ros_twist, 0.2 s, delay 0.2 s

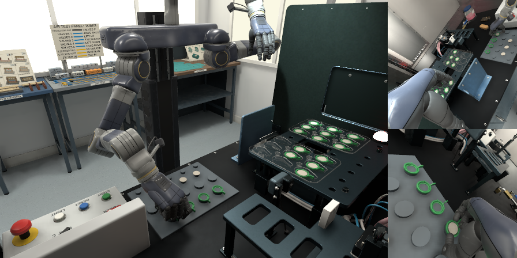R 514 -325 816, 0 0 -100, 90 44 0, 17, tips 17 24 106, 17 68 107, 7 44 72, -10 40 64, -21 39 58. L 311 211 1175, 0 0 -100, -89 47 0, 96, tips 15 12 123, 21 -106 124, 4 -106 125, -13 -107 122, -28 -104 102. Base. Camera 937 -563 1323, -72 54 -44, 60 80 0

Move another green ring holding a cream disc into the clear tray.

right_twist: {linear: {x: 0.017, y: 0.135, z: 0.131}, angular: {x: 0.00, y: 0.00, z: 0.00}}
right_gripper: {position: 0.002}
right_thumb: {thumb_x: 0.000, thumb_y: 0.000, thumb_z: 0.000}
right_index: {index_x: 0.000, index_y: 0.000, index_z: 0.000}
right_middle: {middle_x: 0.000, middle_y: 0.000, middle_z: -0.005}
right_ring: {ring_x: 0.000, ring_y: 0.000, ring_z: -0.007}
right_little: {little_x: 0.000, little_y: 0.000, little_z: 0.000}
left_twist: {linear: {x: 0.000, y: 0.000, z: 0.000}, angular: {x: 0.00, y: 0.00, z: 0.00}}
left_gripper: {position: 0.096}
left_thumb: {thumb_x: 0.000, thumb_y: 0.000, thumb_z: 0.000}
left_index: {index_x: 0.000, index_y: 0.000, index_z: 0.000}
left_middle: {middle_x: 0.000, middle_y: 0.000, middle_z: 0.000}
left_ring: {ring_x: 0.000, ring_y: 0.000, ring_z: 0.000}
left_little: {little_x: 0.000, little_y: 0.000, little_z: 0.000}
cmd_vel: {linear: {x: 0.000, y: 0.000}, angular: {z: 0.00}}
